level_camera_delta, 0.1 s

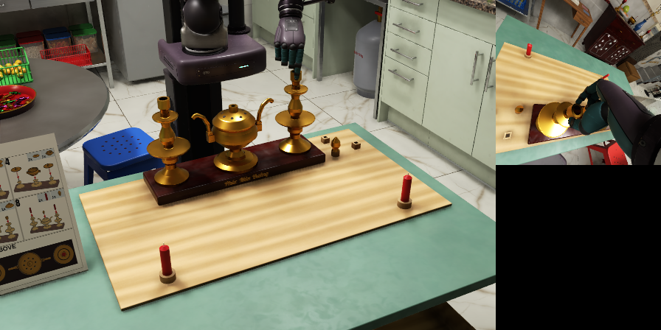R 111 547 1418, 0 100 0, -6 0 -100, 19, tips 16 23 125, 16 69 125, 6 45 69, -10 42 62, -21 40 56. Base. Camera 809, -1 50 86, 100 3 0

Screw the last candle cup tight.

R500501499500500500495t483506500i515494500m500500500r500500500l500500500 B500500500
